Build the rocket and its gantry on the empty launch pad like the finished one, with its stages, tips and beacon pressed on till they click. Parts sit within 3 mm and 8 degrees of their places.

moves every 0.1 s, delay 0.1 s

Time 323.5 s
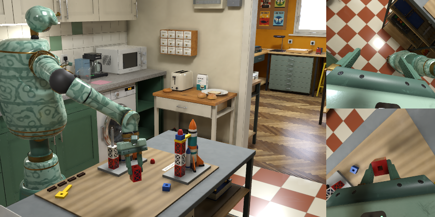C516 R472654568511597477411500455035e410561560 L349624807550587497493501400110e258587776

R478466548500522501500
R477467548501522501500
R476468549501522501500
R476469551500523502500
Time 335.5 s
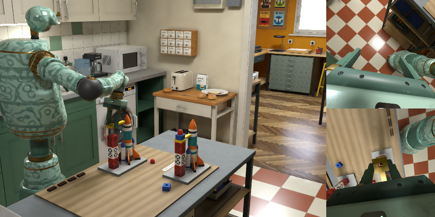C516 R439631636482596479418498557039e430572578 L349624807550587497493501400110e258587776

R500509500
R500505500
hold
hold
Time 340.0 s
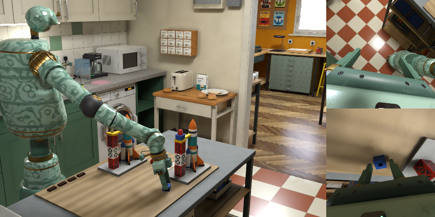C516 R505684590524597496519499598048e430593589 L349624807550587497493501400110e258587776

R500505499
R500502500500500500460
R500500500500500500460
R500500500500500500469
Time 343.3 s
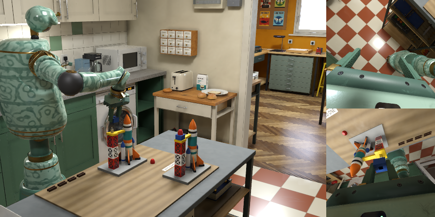C516 R441623635479596516435499424031e417564564 L349624807550587497493501400110e258587776

R496514503500495500500e503503502
R499515501
R500511500
R499506499
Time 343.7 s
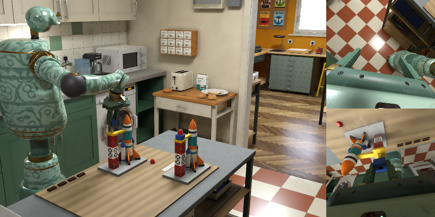C516 R439627637477596515443499418031e418566565 L349624807550587497493501400110e258587776

R500502500
R500500500
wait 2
R500501500
R500503500
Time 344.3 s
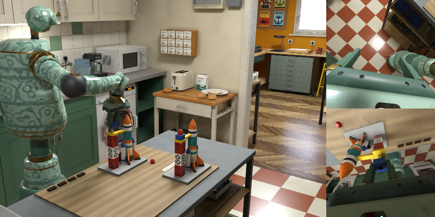C516 R439629637477596515443499418031e418566565 L349624807550587497493501400110e258587776

R500505500
R500507500
R500509500
R500509500
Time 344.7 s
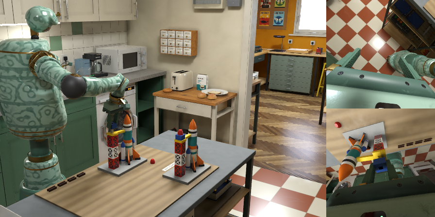C516 R439631637477596515443499418031e418567566 L349624807550587497493501400110e258587776

hold
R500502500
hold
hold
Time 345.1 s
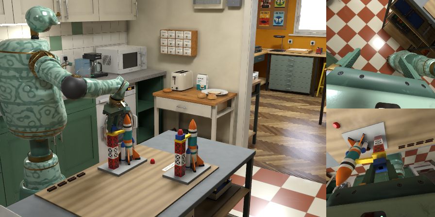C516 R439634637477596515443499418031e419568566 L349624807550587497493501400110e258587776

R500504500
R500509500
R500509500
R500507500500500500512
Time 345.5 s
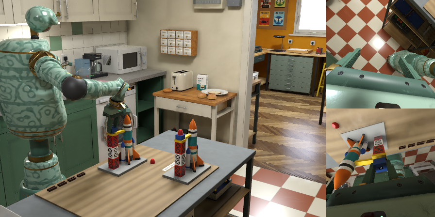C516 R439636637477596515443499418031e419569566 L349624807550587497493501400110e258587776

hold
hold
hold
R500499500
R500491500
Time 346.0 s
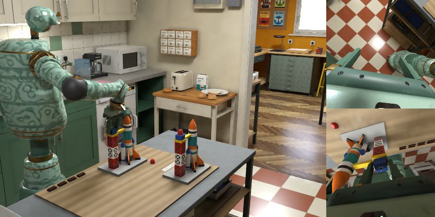C516 R439638637477596515443499418043e419569566 L349624807550587497493501400110e258587776

R500483500
R502480501
R506480503500502500500
R517482507500506500500
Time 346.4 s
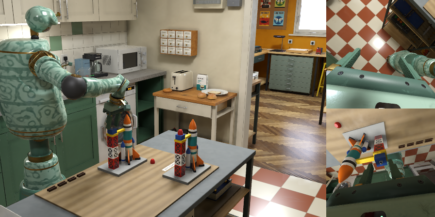C516 R439631637477596515442499418043e419568566 L349624807550587497493501400110e258587776

R528486512500509500497
R537490516500511500500
R541496518500513500500
R540508518500513500500
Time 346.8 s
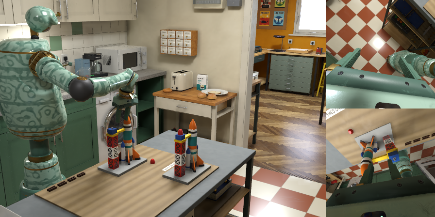C516 R453626643479596518432499427040e424571571 L349624807550587497493501400110e258587776

R537522516500512499500
R532535513500510499500
R526543511500508499500
R523547510500507499500
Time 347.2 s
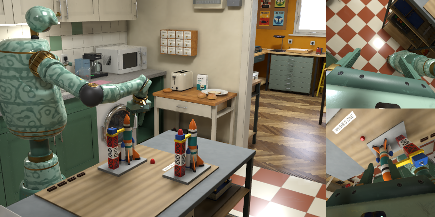C516 R468637650482596521421498439040e431579582 L349624807550587497493501400110e258587776

R523548509500508499500
R523548509500508499500
R522547509500507499500
R521545509500507499500
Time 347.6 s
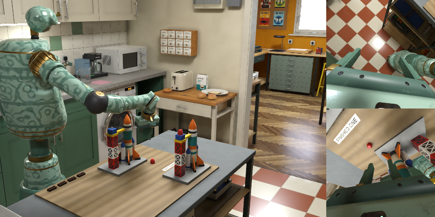C516 R478657654484596523414498449040e434590592 L349624807550587497493501400110e258587776

R519542508499506499500
R515535506499505498500
R511528503500503498500
R506521501500502499500
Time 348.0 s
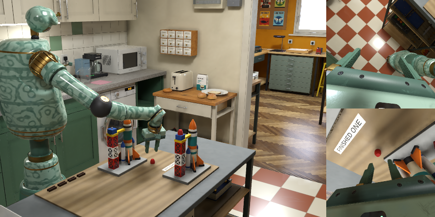C516 R485673658487596524410498456040e435598606 L349624807550587497493501400110e258587776

R502514500
R500507499
hold
hold
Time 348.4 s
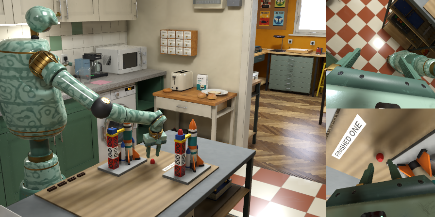C516 R486678658487596524410499457040e435600610 L349624807550587497493501400110e258587776

hold
R500504500
R500509500
R500513500
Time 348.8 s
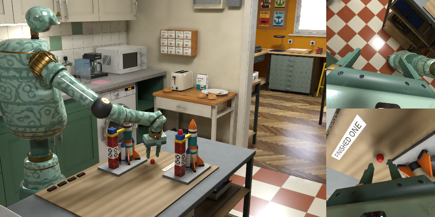C516 R486679658488596524410499457040e435600611 L349624807550587497493501400110e258587776

R499515500
R499513500
R500510500
R500506499
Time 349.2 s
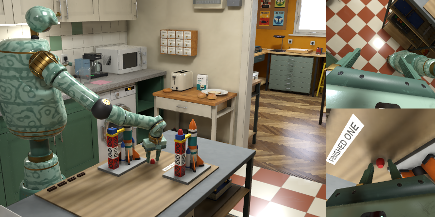C516 R486685658488596524410499457040e434603615 L349624807550587497493501400110e258587776

R500502500
hold
R500500500
R500500500500500500460
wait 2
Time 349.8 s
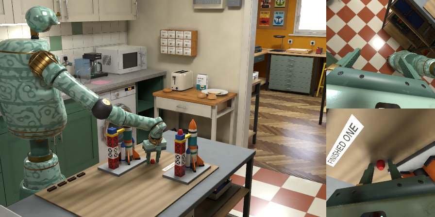C516 R486687658488596524410499457040e434603616 L349624807550587497493501400110e258587776

hold
R500498500
R499491500
R498481499
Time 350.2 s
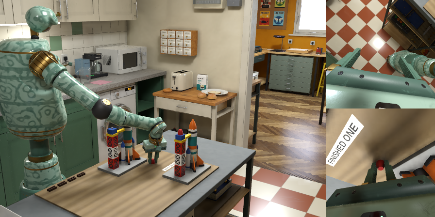C516 R486686658488596524410499457022e434603616 L349624807550587497493501400110e258587776

R493471497500498500500e501488473
R487464494500495500500
R482457492500494500500
R479452491501493501500
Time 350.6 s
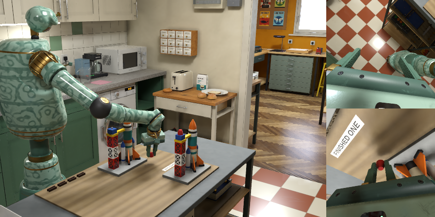C516 R483675657488597523411500454022e434599605 L349624807550587497493501400110e258587776

R477450490501493501500
R477450490500493501500
R477450490500493502500
R477450491500493502500
